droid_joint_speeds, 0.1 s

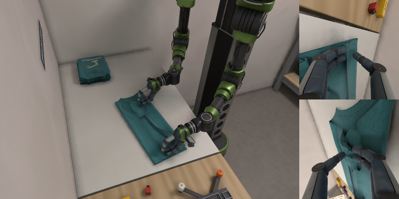R joints -48 -16 106 -87 -50 -89, 480 -22 848, 74 0 -67, -67 7 -74, 17, tips 0 -18 145, 12 16 147, -12 16 146. L joints 26 -16 105 88 -31 85, 539 329 838, 74 -1 -67, 66 -13 74, 17, tips 0 18 146, 12 -16 147, -12 -16 146. Torso joints 612. Base. Camera 953 839 1791, -38 -62 -69, -86 50 2

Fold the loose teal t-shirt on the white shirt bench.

[0.02, 0.01, 0.34, 0.98, -0.24, -0.86, 0.86, 0.000, 0.000, 0.000, 0.000, 0.000, 0.000, 0.000, 0.000, 0.000, 0.00, 0.02, 0.33, -1.46, -0.37, 1.45, 0.86, 0.000, 0.000, 0.000, 0.000, 0.000, 0.000, 0.000, 0.000, 0.000, 0.000, 0.000, 0.000, 0.00]
